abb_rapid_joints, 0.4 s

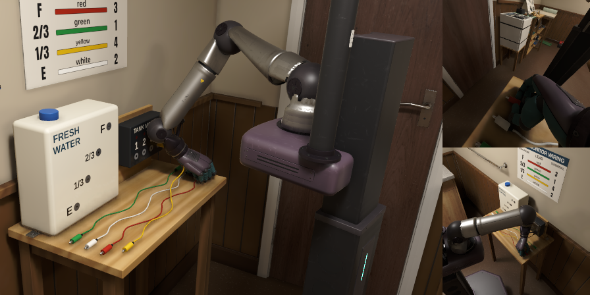R joints 17 79 34 90 113 -80 42, 435 -63 796, 17 -40 -90, -92 -39 0, 3, tips 17 32 105, 19 56 105, 6 43 73, -10 40 65, -22 39 58. Torso joints 776. Base. Camera -423 996 1420, 56 -75 -35, -78 -62 8
MoveAbsJ [16.6,78.7,34.4,90.3,112.6,-79.9,42.1], vmax, fine, tool0;
g_MoveTo 3.3;
Set_thumb [17.3,31.7,104.9];
Set_index [18.9,56.5,105.1];
Set_middle [6.4,43.5,72.9];
Set_ring [-9.9,40.3,64.9];
Set_little [-21.6,39.5,58.3];
Set_torso [776.4];
Set_base [0.0,0.0,0.0];

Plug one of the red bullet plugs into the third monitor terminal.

MoveAbsJ [17.2,79.2,35.4,90.2,111.7,-80.6,42.3], vmax, fine, tool0;
g_MoveTo 7.3;
Set_thumb [17.4,31.4,106.7];
Set_index [17.0,65.0,108.7];
Set_middle [6.4,43.5,73.8];
Set_ring [-9.9,40.3,65.7];
Set_little [-21.6,39.5,59.4];
Set_torso [775.4];
